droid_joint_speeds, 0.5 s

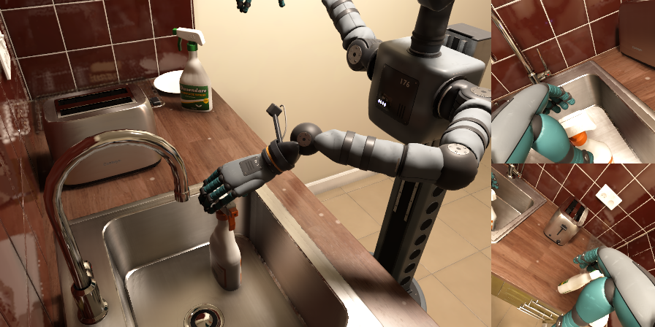R joints 11 118 39 90 -64 99 -162, 321 -344 355, 0 0 -100, 100 0 0, 96, tips 15 -12 123, 21 106 124, 4 106 125, -13 107 122, -28 104 102. L joints 93 34 -90 83 62 -46 63, 620 59 91, 19 -35 -92, -98 2 -21, 80, tips 15 1 125, 21 -95 125, 4 -94 125, -13 -95 122, -27 -95 107. Torso joints 696. Camera 866 667 653, -35 -73 -59, -90 44 0

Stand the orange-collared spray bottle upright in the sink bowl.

[0.00, 0.00, 0.00, 0.00, 0.00, 0.00, 0.00, 0.00, 0.000, 0.000, 0.000, 0.000, 0.000, 0.000, 0.000, 0.000, 0.000, 0.000, 0.000, 0.000, 0.000, 0.000, 0.000, 0.12, 0.00, 0.08, 0.00, 0.14, -0.14, -0.09, 0.16, 0.000, 0.000, 0.000, 0.000, 0.000, 0.000, 0.000, 0.000, 0.000, 0.000, 0.000, 0.000, 0.000, 0.000, 0.000, 0.000]
